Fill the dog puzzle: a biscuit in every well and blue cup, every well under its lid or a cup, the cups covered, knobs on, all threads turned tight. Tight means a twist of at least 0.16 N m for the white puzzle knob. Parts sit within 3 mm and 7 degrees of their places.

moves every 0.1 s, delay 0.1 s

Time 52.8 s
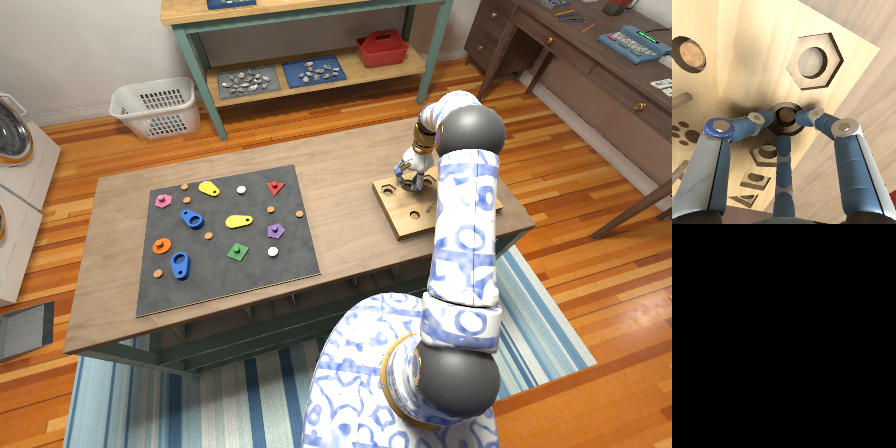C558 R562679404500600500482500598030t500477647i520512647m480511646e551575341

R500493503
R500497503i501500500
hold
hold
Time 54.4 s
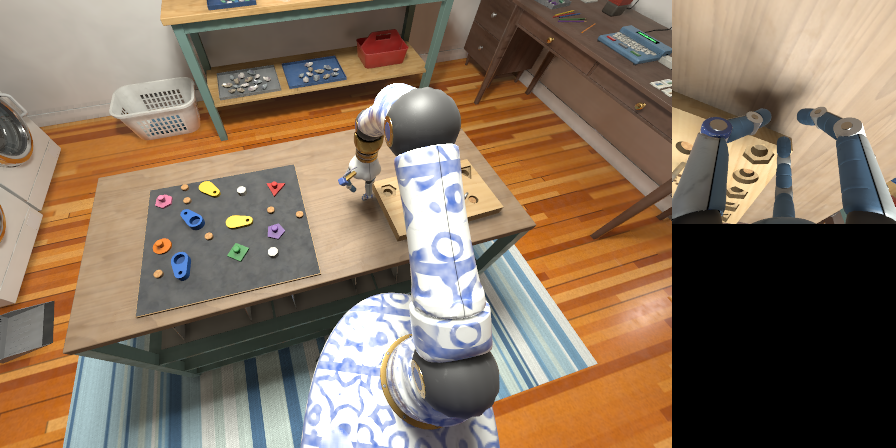C558 R519676391501600501474500596035t500474647i522513647m478512646e530565334

R447507487499497501500
R448507487500497500500
R447506488500497500500
R447506488500497501500
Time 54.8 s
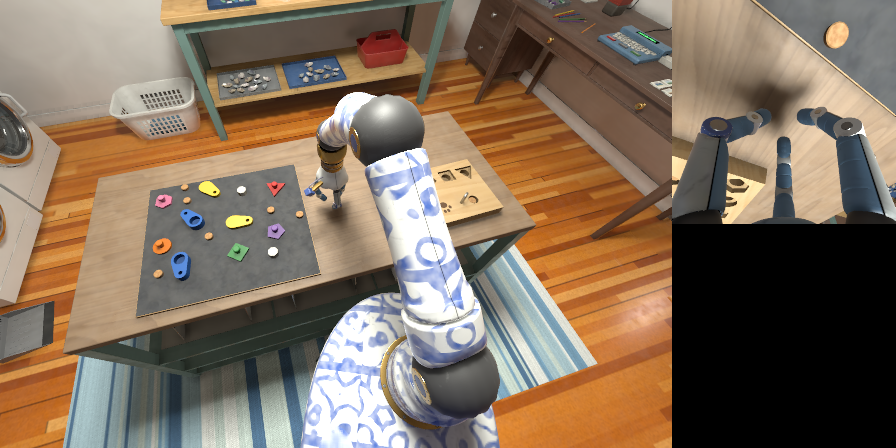C558 R493678384501600500469500595035t500474647i522513647m478512646e515566330

R450506489500497501500
R458506490500497500500
R468505493
R482503497
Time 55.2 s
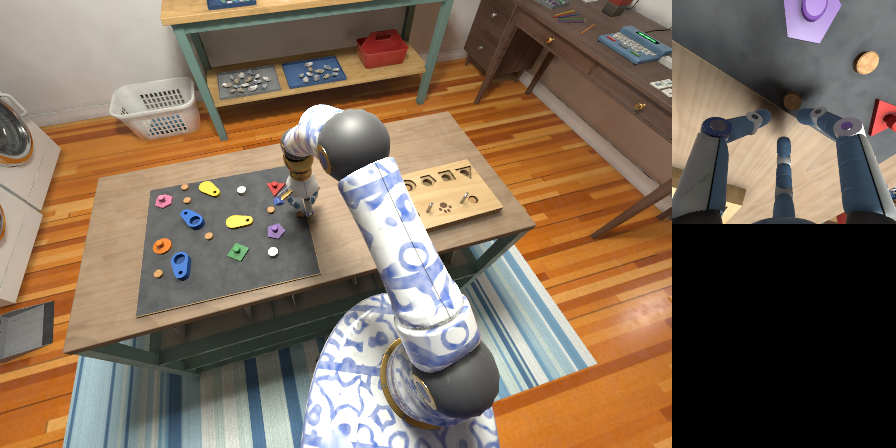C558 R475680379501600500465500594035t500474647i522513647m478512646e506569328

R494502501
hold
hold
hold
hold
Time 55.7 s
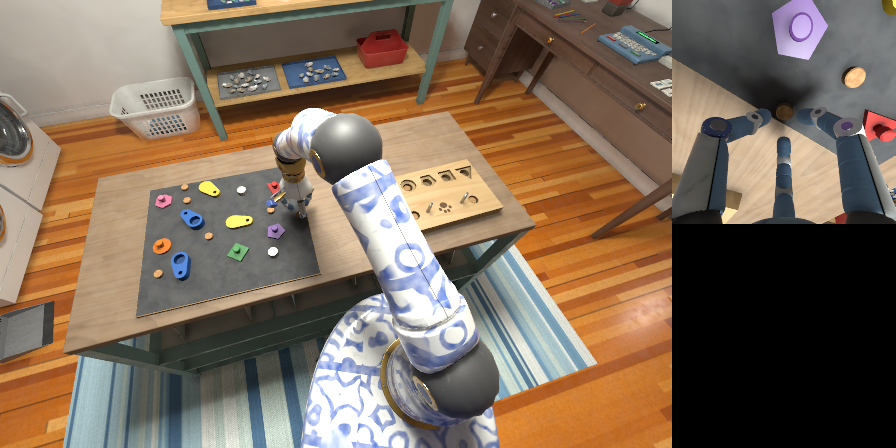C558 R474680379500600500465500594035t500474647i522513647m478512646e505569327

R499501502
hold
hold
R499502502
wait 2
R499506502499500500500
R498511502
R498514503
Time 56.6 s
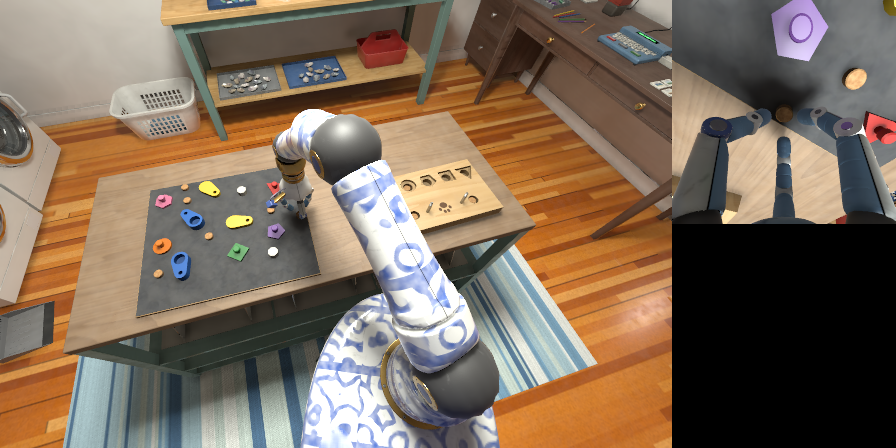C558 R473682379500600500465500594035t500474647i522513647m478512646e505570328

R499514503
R500512502
R499509502
hold
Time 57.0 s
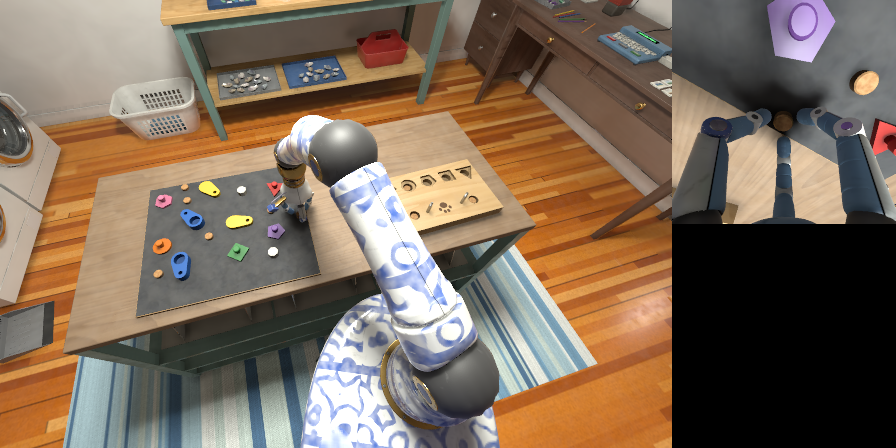C558 R473687379500600499465501594035t500474647i522513647m478512646e504573329

hold
hold
Rt500503500i497499500m502499500
Rt500505500i496497500m504498500
Rt500505500i496497500m504498500
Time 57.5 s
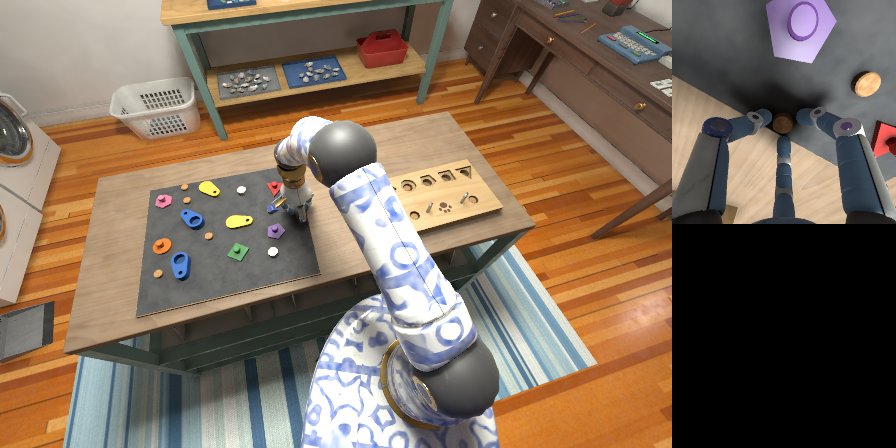C558 R473687379500600500465500594031t500477647i520512647m480512647e504574330

Rt500505500i495497500m504498500
Rt500505500i495498500m504498500
Rt500505500i495498500m504498500
Rt500501500i499499500m501500500
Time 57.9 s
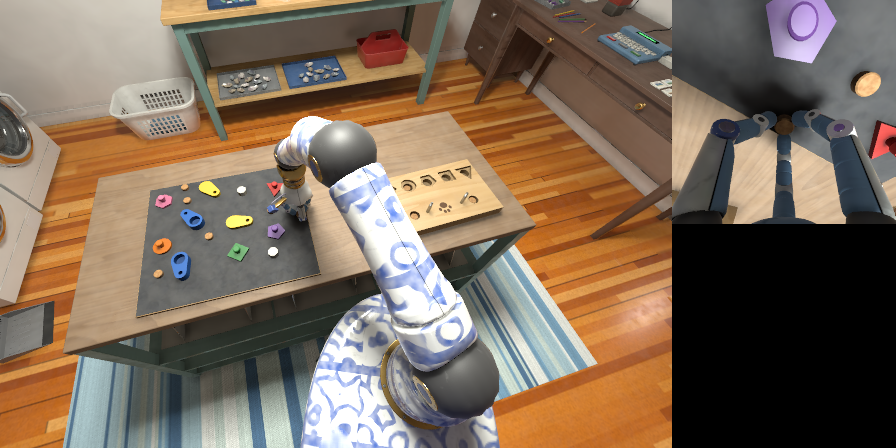C558 R473687379500600500465500594021t500482647i516510647m483510647e504574330

Rt500503498i495497497m505497497
Rt500507496i491494494m509495495
Ri491495495
hold
